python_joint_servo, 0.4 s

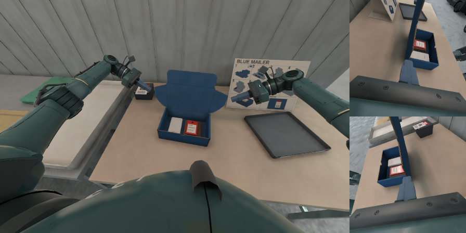R joints 74 36 -72 51 131 -80 -83, 593 -178 187, -3 84 -55, 100 1 -4, 0. L joints 71 36 -59 38 121 -93 -91, 595 252 186, -3 -83 -56, -100 2 2, 0. Torso joints 411. Base. Head 11 47. Camera 108 16 538, 67 13 -73, 19 -98 0
right.servo_j([1.283, 0.635, -1.251, 0.885, 2.287, -1.396, -1.454])
right.gripper.move(0.000)
left.servo_j([1.243, 0.622, -1.021, 0.660, 2.113, -1.625, -1.585])
left.gripper.move(0.000)
torso.move(0.411)
base.move(0.000, 0.000, 0.000)
head.move(0.193, 0.821)

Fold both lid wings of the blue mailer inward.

right.servo_j([1.289, 0.629, -1.256, 0.884, 2.278, -1.393, -1.443])
left.servo_j([1.250, 0.625, -1.046, 0.666, 2.133, -1.614, -1.584])
head.move(0.191, 0.822)
